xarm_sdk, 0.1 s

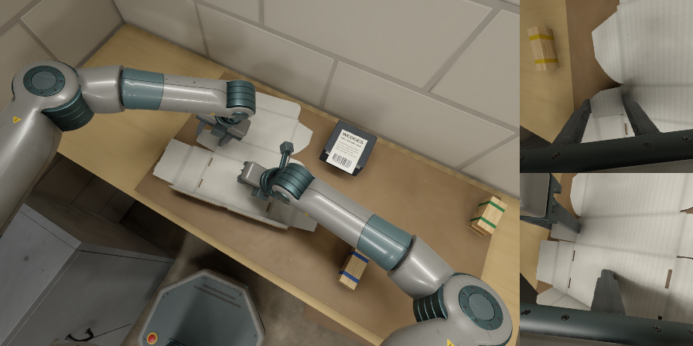R 575 -22 32, 14 56 -81, 5 -83 -56, 0. L 663 120 46, -2 45 -89, 5 -89 -45, 63. Base. Camera 354 -176 764, 33 15 -93, 37 -93 -1
right.set_servo_cartesian([575.3, -22.3, 32.2, -145.4, -8.2, -2.1])
right.set_gripper_position(0)
left.set_servo_cartesian([663.2, 120.5, 46.5, -153.4, -0.4, 2.8])
left.set_gripper_position(421)
base.move(0.0, 0.0, 0.0)

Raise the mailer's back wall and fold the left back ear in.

right.set_servo_cartesian([575.5, -21.7, 24.3, -145.4, -8.1, -2.1])
left.set_servo_cartesian([661.5, 109.7, 36.0, -148.0, -0.5, 2.8])
left.set_gripper_position(379)
base.move(-0.1, 0.1, 0.0)
